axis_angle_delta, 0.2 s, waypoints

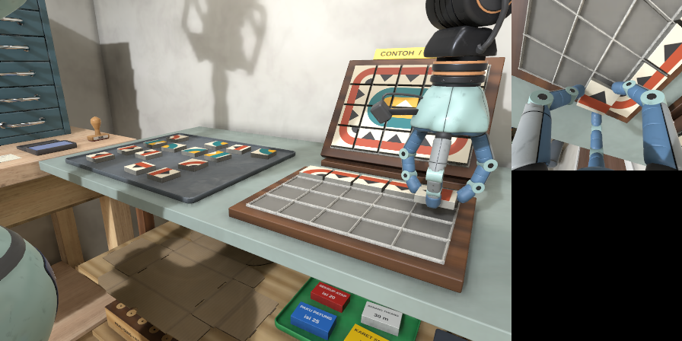R 427 -454 52, 1 0 -100, 100 -4 1, 48, tips 0 -28 145, 30 17 146, -30 17 146. Base. Camera -68 -480 229, 78 54 -31, 56 -83 -1

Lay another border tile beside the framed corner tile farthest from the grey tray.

position: 0.2 0.0 -0.5; rotation: -0.68 0.27 0.68 0.4; gripper: 3.3; thumb: 0.0 1.5 -0.6; index: -3.1 -1.1 -1.3; middle: 3.1 -1.1 -1.4
base: 0.0 0.0 0.0
